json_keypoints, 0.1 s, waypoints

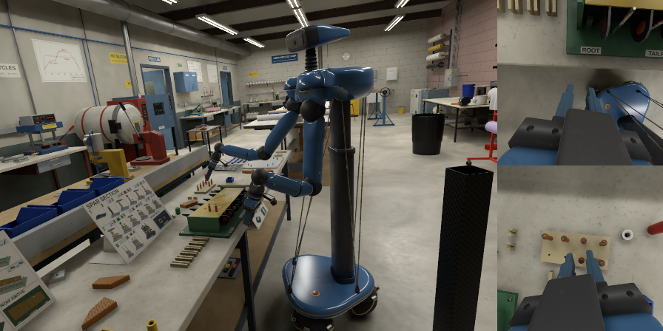R 688 -403 867, 47 -1 -88, -1 -100 0, 25. L 424 351 859, 31 -14 -94, -43 -90 0, 26. Base. Camera 401 1585 1434, 0 -97 -25, -100 3 -9
{"right": {"points": [631.5, -401.8, 973.0, 688.5, -380.7, 867.2, 687.9, -425.3, 867.3]}, "left": {"points": [386.7, 368.2, 971.8, 414.0, 330.1, 859.0, 433.7, 371.8, 859.1]}, "base": [0.0, 0.0, 0.000]}

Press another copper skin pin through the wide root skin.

{"right": {"points": [632.2, -401.2, 969.5, 688.7, -379.8, 863.4, 688.2, -424.4, 863.5]}, "left": {"points": [387.0, 368.2, 971.3, 414.3, 330.2, 858.4, 434.0, 371.9, 858.6]}, "base": [-0.5, 0.6, 0.000]}
